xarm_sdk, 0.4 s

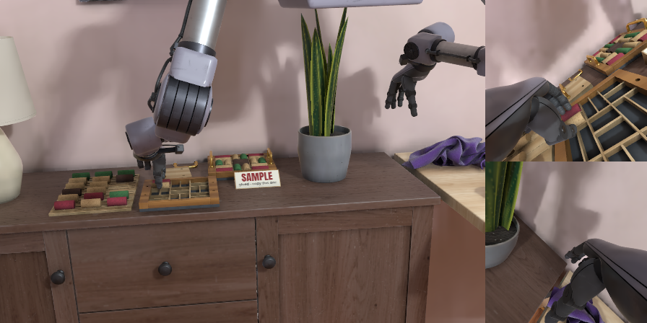R 301 -329 185, 0 1 -100, 100 0 0, 96, tips 15 -12 123, 26 105 124, 5 106 125, -16 106 122, -40 102 103. L 368 350 42, 27 -6 -96, -94 20 -28, 28, tips 15 -26 124, 22 -69 126, 5 -69 125, -12 -41 57, -27 -39 52. Base. Camera -1003 505 499, 92 -26 -29, -28 -96 -3
right.set_servo_cartesian([301.4, -329.0, 185.4, 179.8, -0.8, 90.1])
right.set_gripper_position(850)
right.move_thumb(15.0, -12.0, 123.1)
right.move_index(25.9, 105.4, 124.4)
right.move_middle(5.0, 106.3, 125.3)
right.move_ring(-16.1, 106.2, 121.7)
right.move_little(-39.7, 102.0, 103.2)
left.set_servo_cartesian([367.6, 350.1, 41.6, -164.0, 0.0, -101.8])
left.set_gripper_position(246)
left.move_thumb(15.5, -26.3, 124.0)
left.move_index(22.5, -69.2, 125.6)
left.move_middle(5.0, -69.0, 125.2)
left.move_ring(-11.6, -41.2, 57.3)
left.move_little(-27.4, -38.6, 52.3)
base.move(0.0, 0.0, 0.0)

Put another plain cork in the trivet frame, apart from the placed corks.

right.set_servo_cartesian([301.0, -328.5, 185.4, 179.9, -0.9, 90.2])
left.set_servo_cartesian([350.8, 406.9, 68.8, -169.6, 0.0, -101.8])
left.set_gripper_position(328)
left.move_thumb(15.2, -20.6, 124.1)
left.move_index(22.8, -72.8, 125.1)
left.move_middle(5.0, -72.2, 125.1)
left.move_ring(-11.5, -39.9, 65.0)
left.move_little(-27.3, -37.3, 58.5)
base.move(-0.1, 0.2, 0.0)
